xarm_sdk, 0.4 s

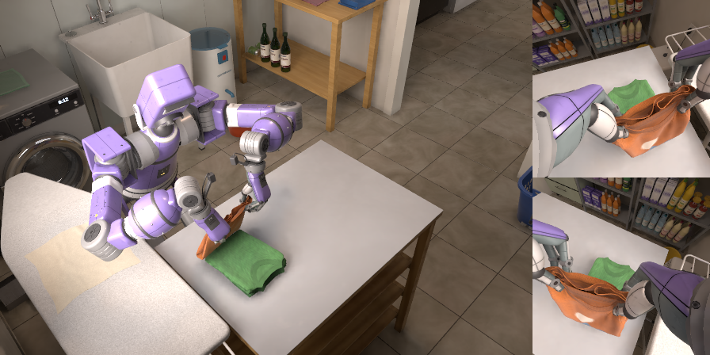R 480 -82 1013, -47 26 -84, 88 10 -46, 3, tips 14 34 126, 22 51 126, 1 52 126, -11 43 119. L 466 37 1013, -40 -36 -84, -88 -10 46, 1, tips 13 -35 125, 21 -49 125, 5 -52 127, -12 -43 120. Base. Camera 1317 -619 2102, -56 49 -67, 69 73 -3
right.set_servo_cartesian([480.2, -82.1, 1012.8, -151.1, -16.1, 87.6])
right.set_gripper_position(23)
right.move_thumb(14.2, 34.0, 125.7)
right.move_index(21.7, 51.3, 126.0)
right.move_middle(1.1, 52.0, 126.0)
right.move_ring(-11.2, 43.3, 119.2)
left.set_servo_cartesian([465.8, 37.2, 1012.8, 151.2, -15.8, -75.1])
left.set_gripper_position(6)
left.move_thumb(12.6, -34.9, 125.1)
left.move_index(21.2, -49.0, 125.2)
left.move_middle(5.3, -52.1, 126.6)
left.move_ring(-11.8, -43.4, 119.8)
base.move(0.0, 0.0, 0.0)

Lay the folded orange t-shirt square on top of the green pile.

right.set_servo_cartesian([503.1, -80.2, 1007.0, -149.0, -15.8, 87.1])
right.set_gripper_position(0)
right.move_thumb(20.1, 75.5, 105.5)
right.move_index(18.7, 28.3, 114.5)
right.move_middle(5.0, 39.7, 119.4)
right.move_ring(-12.0, 43.6, 118.8)
left.set_servo_cartesian([489.0, 40.2, 1007.3, 149.0, -15.6, -74.5])
left.set_gripper_position(0)
left.move_thumb(19.4, -73.8, 105.5)
left.move_index(18.8, -27.4, 114.4)
left.move_middle(4.6, -38.9, 119.5)
left.move_ring(-11.5, -42.1, 119.1)
base.move(0.1, 0.0, 0.0)
